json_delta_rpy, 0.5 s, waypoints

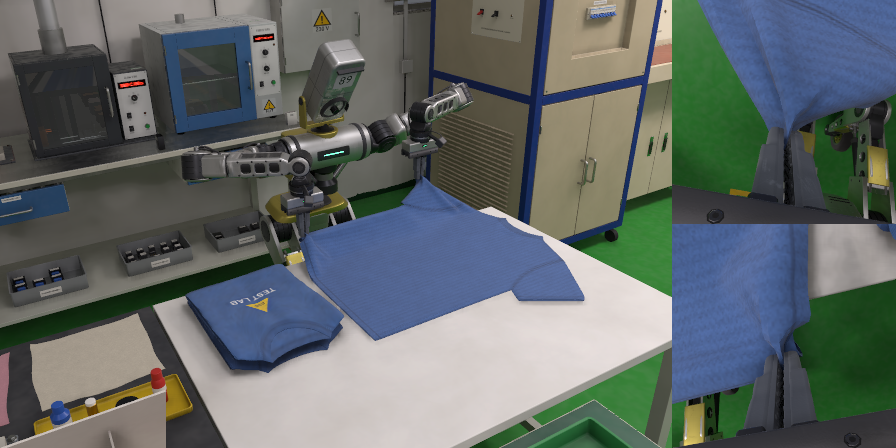R 361 -240 74, -3 0 -100, -1 -100 0, 3. L 264 228 114, -3 0 -100, 0 -100 0, 4. Base. Camera 1801 -905 854, -80 43 -43, 49 87 -3

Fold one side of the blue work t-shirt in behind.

{"right": {"position": {"x": 15.1, "y": 0.5, "z": 12.2}, "rotation": {"roll": -0.1, "pitch": 2.6, "yaw": 0.0}, "grip": 0.01}, "left": {"position": {"x": 34.3, "y": -1.1, "z": 36.3}, "rotation": {"roll": 0.0, "pitch": 2.1, "yaw": -0.2}}}
